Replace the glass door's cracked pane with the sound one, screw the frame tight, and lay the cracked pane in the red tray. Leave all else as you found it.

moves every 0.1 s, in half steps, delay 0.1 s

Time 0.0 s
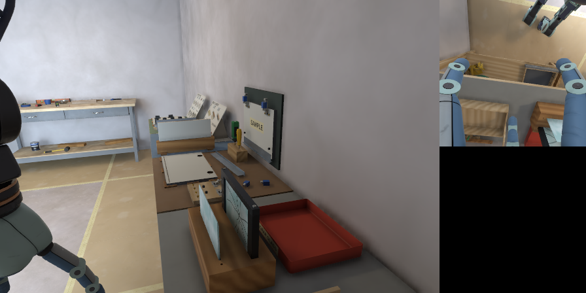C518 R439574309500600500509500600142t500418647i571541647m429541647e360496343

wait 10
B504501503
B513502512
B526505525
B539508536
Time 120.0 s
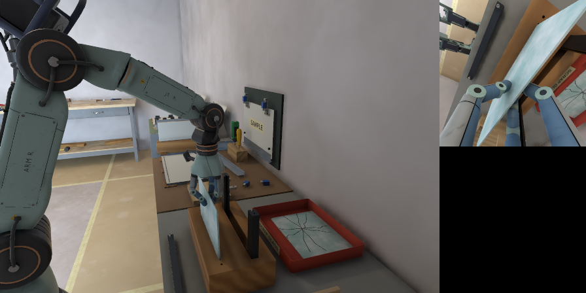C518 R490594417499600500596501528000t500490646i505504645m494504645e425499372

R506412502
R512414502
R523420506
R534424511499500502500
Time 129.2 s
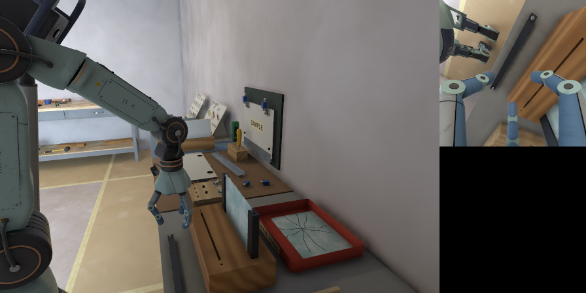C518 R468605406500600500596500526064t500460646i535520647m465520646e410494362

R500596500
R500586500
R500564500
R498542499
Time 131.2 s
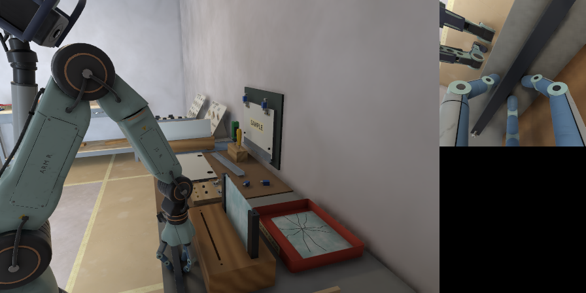C518 R469641407500600501596500527037t500467646i520512647m479511647e434504379

Ri495497500m505498500
Ri495497500m505498500
hold
Ri495497500m505497500
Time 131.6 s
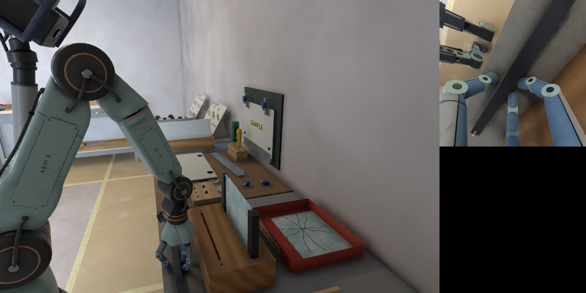C518 R469641407500600501596500527029t500464646i513508647m486508647e434504379

Ri495497500m505497500
Ri495497500m505497500
Ri495497499m505497499
Ri495497499m505497499
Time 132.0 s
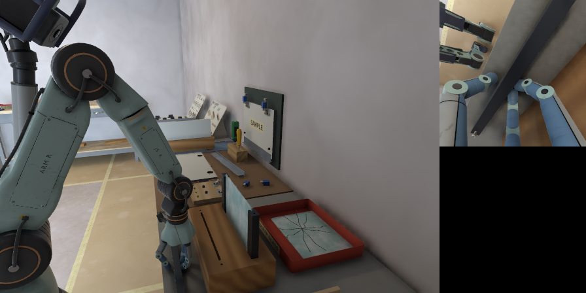C518 R469641407500600501596500527021t500464646i508505647m491505647e434504379

Ri497498499
Rt500505499i494496496m505497497
Rt500511498i487493492m512493492
Rt500516495i480489486m519490486
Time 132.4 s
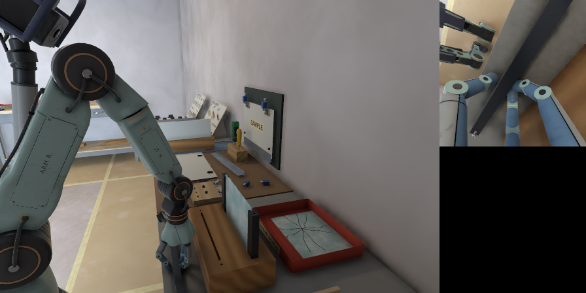C518 R469641407500600501596500527015t500466646i506502646m494503646e434504379

Rt500515495i480490486m520490486
Ri480490486
hold
hold
R500492500
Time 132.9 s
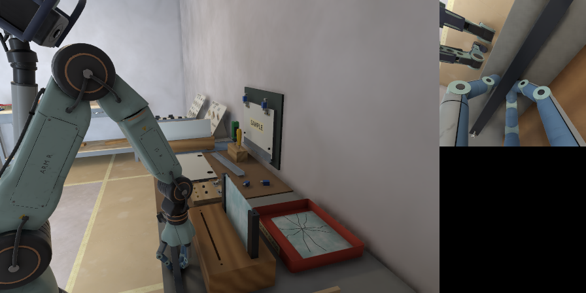C518 R469641407500600501596500527011t500470645i505501646m494501645e434504379

R500478500
R500448500
R500418500
R502402501
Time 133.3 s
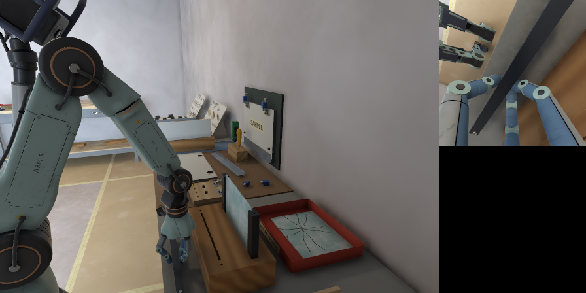C518 R469633407500600501596500527011t500470645i505501646m494501645e430501376

R506398502
R513398505
R521398508
R526400512499498502500
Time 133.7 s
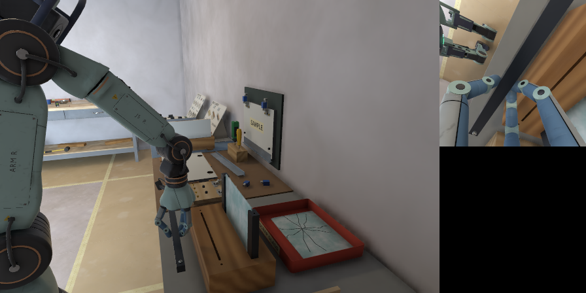C518 R471611407500600501596500527011t500470645i505501646m494501645e416496367

R531402514
R537410516499500502500
R546422519
R559444524
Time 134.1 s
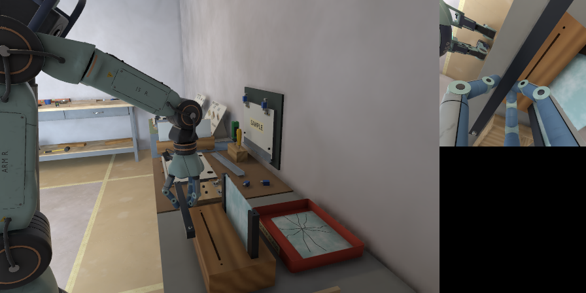C518 R478590410499600501596501528011t500470645i505501646m494501645e412494364

R572462529
R585482536
R594494539500500500500
R594502539
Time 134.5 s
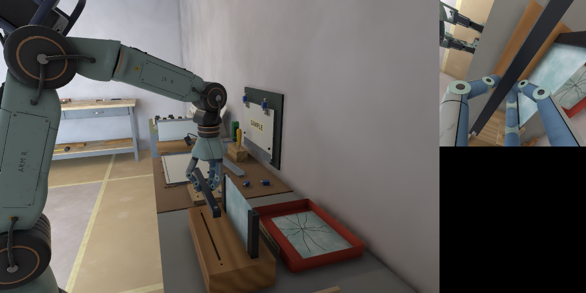C518 R494583417498600500596501528011t500470645i505501646m494501645e422497370

R589502535t500514495
R568500525
R545500517
R533500510
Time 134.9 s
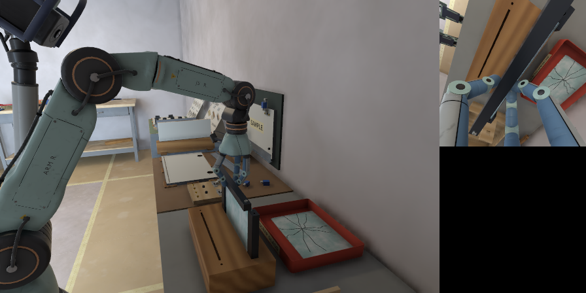C518 R511583423498600500596502528011t500470645i505501646m494501645e437505379

R523500506
R514500503
hold
hold
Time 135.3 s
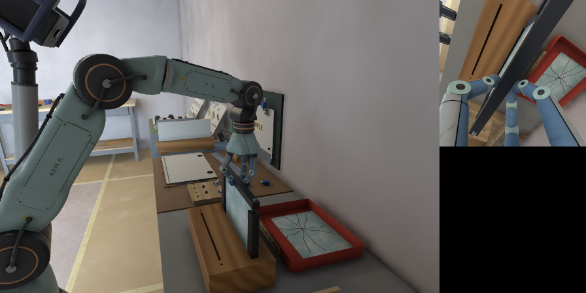C518 R516584425498600500596501528011t500470645i505501646m494501645e442508381

hold
hold
R498504499
R498506499
R498508499
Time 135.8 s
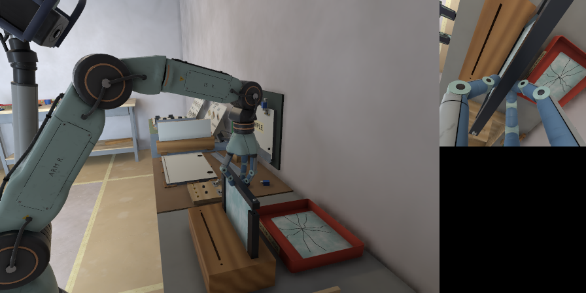C518 R515584425499600500596501528011t500470645i505501646m494501645e442508381

R500508500
R500508500
R500508500
R500508500
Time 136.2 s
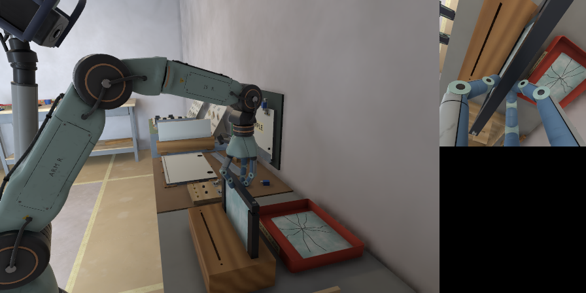C518 R515586425499600500596501528011t500470645i505501646m494501645e442508381

R500508500
R500508500
R500506500
hold
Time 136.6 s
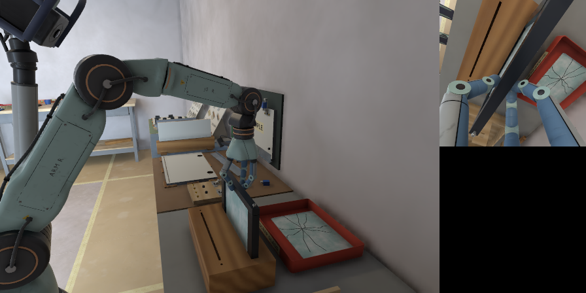C518 R515588425499600500596501528011t500470645i505501646m494501645e442508382

hold
Rt500507498i489495494m511495494
Rt500499500i499500500m501500500
Rt500498500i502501500m498501500
Rt500496500i503502500m497502500
Rt500490501i513508500m487508500
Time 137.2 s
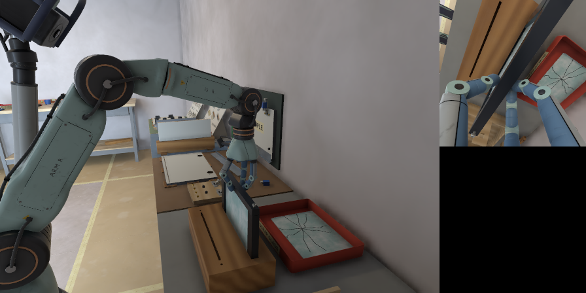C518 R515588425499600500596501528015t500468646i506502646m492502646e442509382

R498500499500498500500t500477500i529518500m474516500
Rt500484501m475516501
R500500500t500494500m482512500
Rt500505500i508505500m492506500
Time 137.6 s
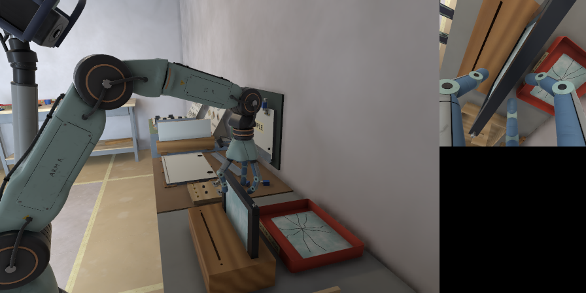C518 R515588425499600500596501529065t500448647i531517647m469516647e442508381

Rt500509500
Rt500508500
hold
Rt500502500
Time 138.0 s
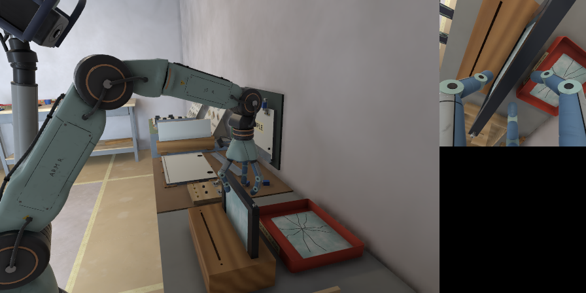C518 R515588425499600500596501529066t500458647i536520647m465520646e442508382

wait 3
R500496500
R500486500e500488500
R500472500e500472500
R502460501e500460500
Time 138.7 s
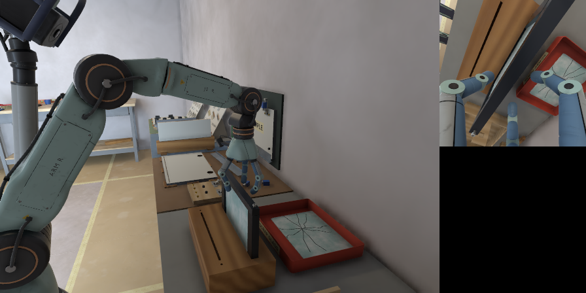C518 R515587425499600500596501529066t500458647i536520647m465520646e442508381

R503450499e500456500
R502446501e500454500
R500448500e500452500
R502456501e500452500
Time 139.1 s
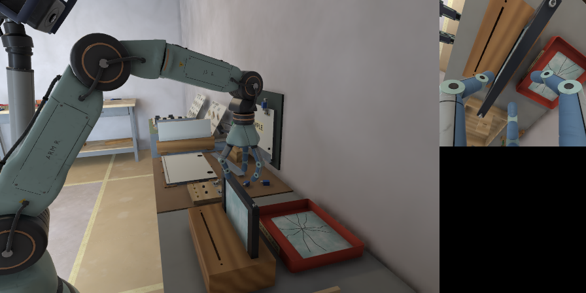C518 R516576425499600500596501529066t500458647i536520647m465520646e442498381

R502454501e500450500
R502454501e500448500
R502456501e500446500
R502456501e500444500
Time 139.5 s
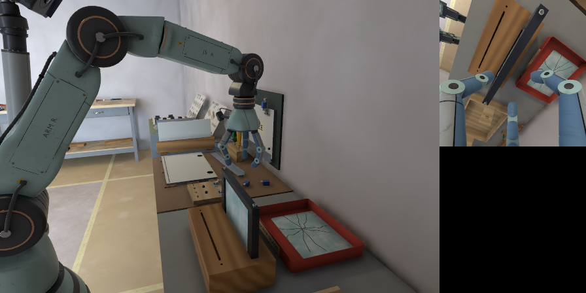C518 R516566425499600500596501529066t500458647i536520647m465520646e442488382

R500458500500500500500e500442500
R498468499e502444501
R498482499e504452501
R498496499e504474501
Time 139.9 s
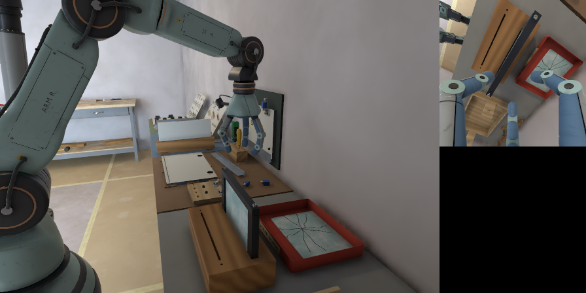C518 R516557425499600501596501529066t500458647i536520647m465520646e442475382

R496504499499500502500
hold
R496494499
hold
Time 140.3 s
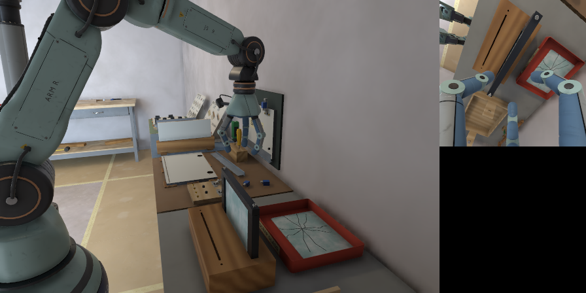C518 R515557424498600500596502529066t500458647i536520647m465520646e443472382

hold
B500501500
B500502500
B500504500
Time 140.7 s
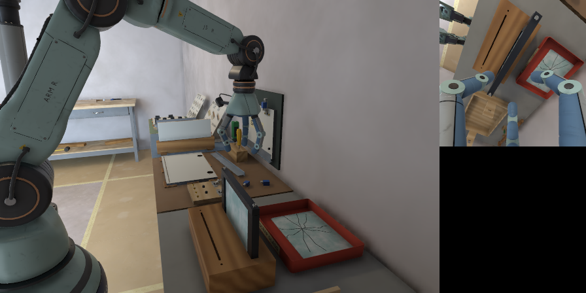C518 R515557425498600500596502529066t500458647i536520647m465520646e443472382

B500506500
B500508500
B500510500
B500511500
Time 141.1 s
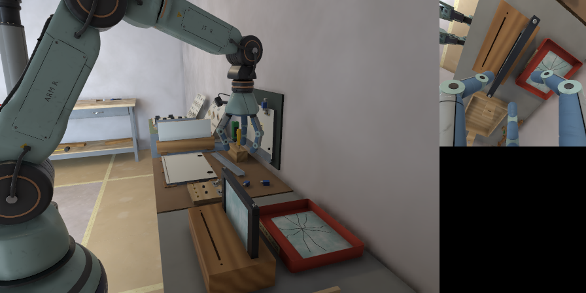C518 R515557427498600500596502529066t500458647i536520647m465520646e442472385

B500513500
B500514499
B500516499
B500518500
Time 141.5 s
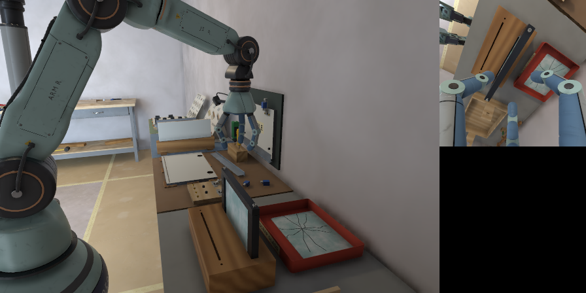C518 R513557432498600500596502529066t500458647i536520647m465520646e441472390

B500519500
B500521500
B500523500
B500524500
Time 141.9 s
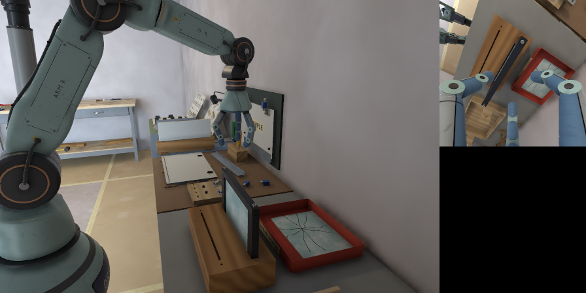C518 R511556440498600500596502529066t500458647i536520647m465520646e438472398

B501525499
B501526499
B500528500
B500529500
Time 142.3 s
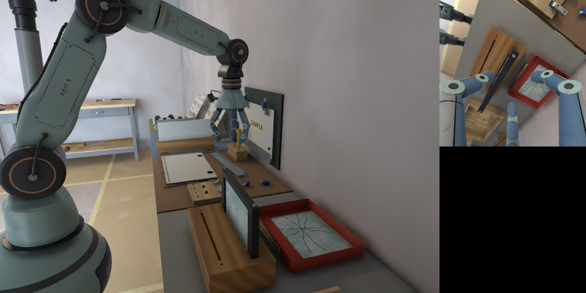C518 R508556450498600500596502529066t500458647i536520647m465520646e436472408

B500531499
B500532499
B500533500
B500534500
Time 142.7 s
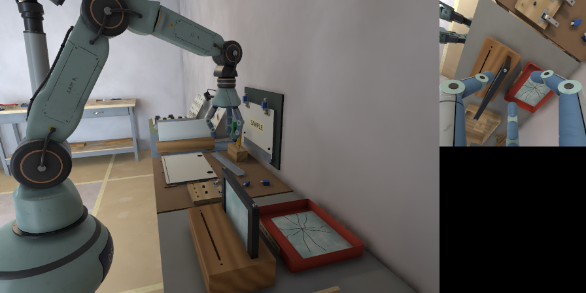C518 R504556463498600500596502528066t500458647i536520647m465520646e432472421

B500535499
B500536499
B500536500
B500538500
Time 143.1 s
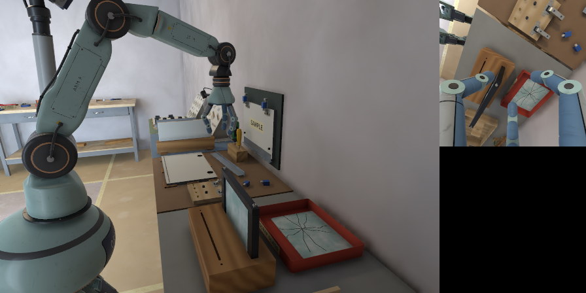C518 R500556477498600500596502528066t500458647i536520647m465520646e428472435

B500539499
B500539499
B500539499
B500540500
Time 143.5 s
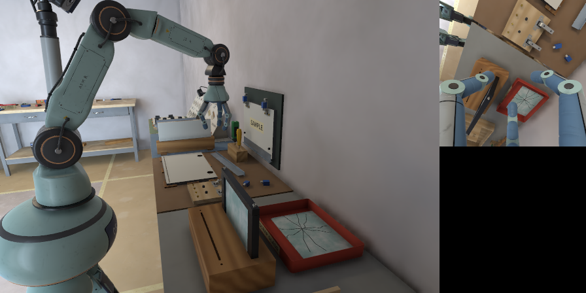C518 R496556493498600500596502528066t500458647i536520647m465520646e423472451

B500540500
B500540499
B501541499
B501541499
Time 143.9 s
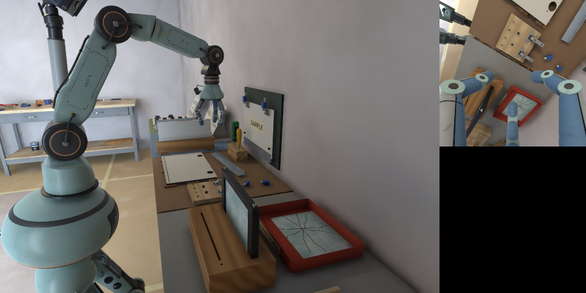C518 R491556510498600500596502528066t500458647i536520647m465520646e418472468

B500541500
B500541500
B500541499
B500541499
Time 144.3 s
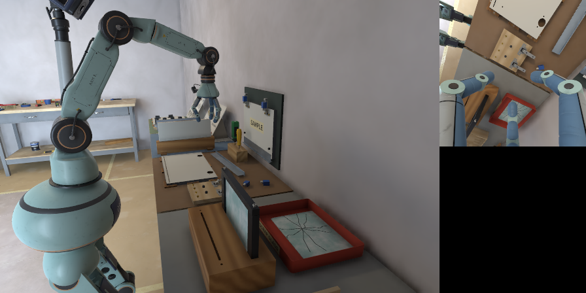C518 R486556527498600500596502528066t500458647i536520647m465520646e414472485

B500540499
B500540500
B500540500
B500540499
